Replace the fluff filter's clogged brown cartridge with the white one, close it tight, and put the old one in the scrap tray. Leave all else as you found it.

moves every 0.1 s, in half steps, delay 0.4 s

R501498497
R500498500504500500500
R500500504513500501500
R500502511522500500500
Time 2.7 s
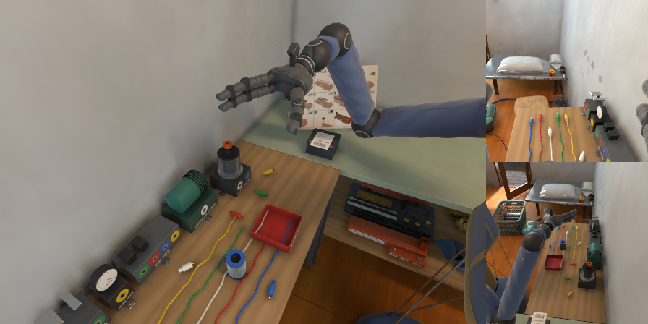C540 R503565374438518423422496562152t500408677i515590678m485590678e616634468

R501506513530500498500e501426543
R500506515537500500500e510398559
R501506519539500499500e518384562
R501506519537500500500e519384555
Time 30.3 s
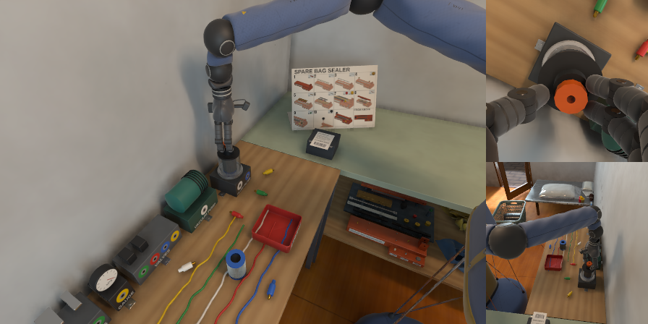C540 R478629436500600499483499401036t500470676i515529678m485529678e582523459

R502498495500596500500e493526503
R500496494502596499500t500504500i500496500m500496500e492512497
R500496494502596499500i500495500m500495500e491506493
R500498494500592500500t500505500i500495500m500495500e494504496
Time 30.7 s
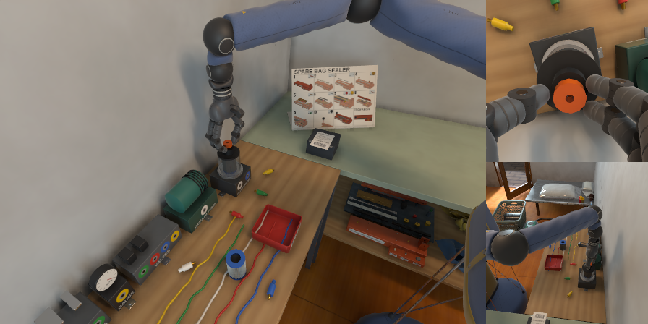C540 R478629436500600500422500437036t500470676i515529678m485529678e583529462

R500498496500568500500t500505500i500495500m500495500e496498495
R501496497500536500500t500499500i500495500m500495500
R500498496500512500500t500499500i500495500m500495500e496498495
Ri500499500m500495500
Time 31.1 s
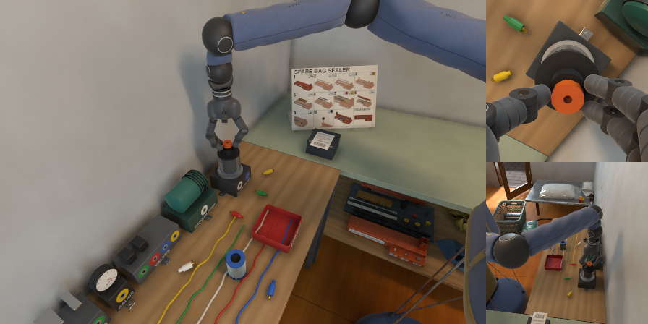C540 R478629435500600500400500505031t500472676i515526678m485527678e582531462

Rt500501500i500499500m500499500
Rt500507498i500496498m500497498
R501496497500498500500t500513496i500491497m500493497
R501496497500468500500t500515495i500488496m500490496e499482492
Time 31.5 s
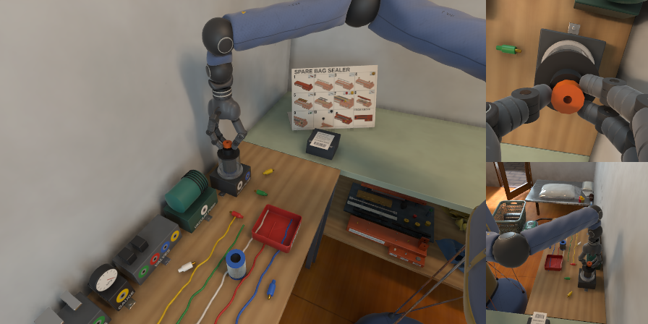C540 R478629435500600500407500538026t500473677i515522678m485521678e582530462

R502496499500428500500t500511496i500491497m500492497
R502496499500406500500m500493498e499472487
R502496499500402500500t500512496i500490497m500492498
R500496500500402500500t500514495i500488496m500490497
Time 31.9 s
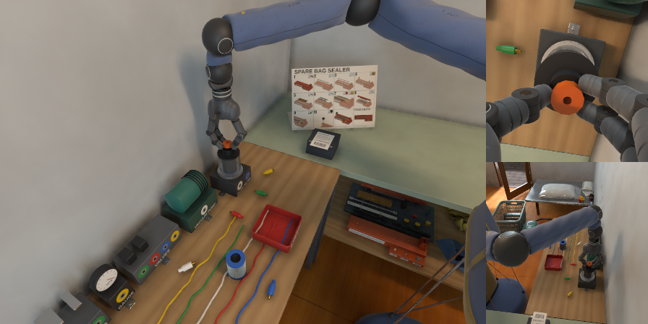C540 R478629435500600500407500537024t500474676i515521678m485520678e582530462

R500496500500404500500t500515495i500487496m500489496e496476486
R501496502500402500500
R501496502500400500500t500514495e494472481
R501496502500398500500
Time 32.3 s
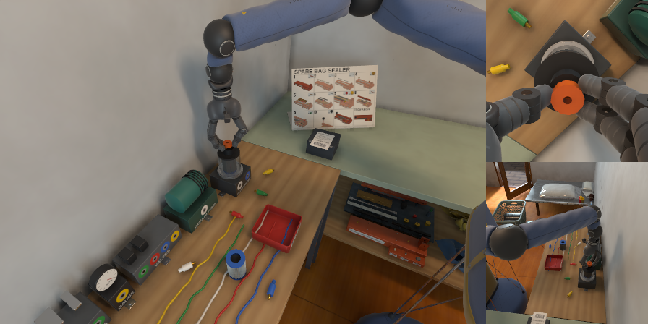C540 R478629435500600500403500475023t500475676i515521678m485520678e582523459

R500496500500398500500
R500496500500398500500e492470475
R498496501502398499500
R498496501503400501500
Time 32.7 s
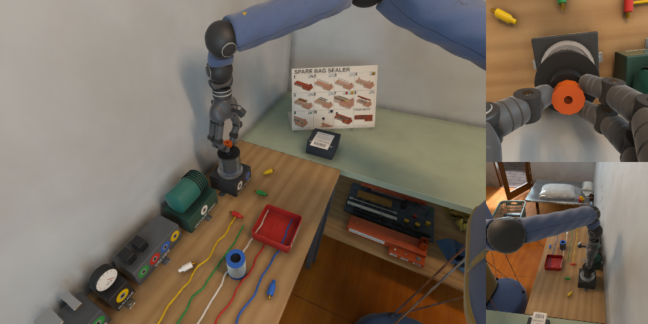C540 R478629436500600500445500416022t500476676i515522678m485520678e582516457

R500496500501398502500e495466472
R500496500501394502500
R500496500501392502500
R500496500500394500500
